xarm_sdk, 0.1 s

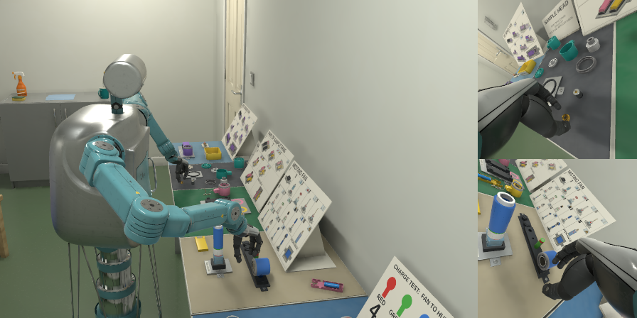R 482 -201 133, 0 0 -100, 71 70 0, 44, tips 15 17 124, 23 76 125, 6 76 125. L 172 706 26, -1 0 -100, -50 -87 1, 16, tips 15 -25 124, 15 -69 125, 7 -44 74. Base. Camera 440 -1494 920, 1 94 -34, 100 0 2
right.set_servo_cartesian([481.9, -200.8, 133.1, -179.8, 0.0, 134.5])
right.set_gripper_position(393)
right.move_thumb(15.1, 16.9, 124.2)
right.move_index(23.5, 76.2, 125.3)
right.move_middle(6.3, 76.3, 125.3)
left.set_servo_cartesian([172.1, 705.5, 26.2, 179.7, 0.2, -30.1])
left.set_gripper_position(145)
left.move_thumb(15.3, -24.8, 124.3)
left.move_index(15.4, -68.9, 125.2)
left.move_middle(6.6, -43.6, 74.3)
base.move(0.0, 0.0, 0.0)

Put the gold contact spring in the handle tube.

right.set_servo_cartesian([482.0, -201.1, 133.0, -179.8, 0.0, 134.5])
right.set_gripper_position(394)
right.move_thumb(15.2, 16.4, 124.2)
right.move_index(23.7, 76.7, 125.3)
right.move_middle(6.3, 75.5, 125.2)
left.set_servo_cartesian([171.1, 705.9, 22.5, 179.7, 0.2, -30.1])
left.move_thumb(15.4, -24.7, 124.3)
left.move_index(15.3, -69.1, 125.1)
left.move_middle(6.6, -43.5, 74.3)
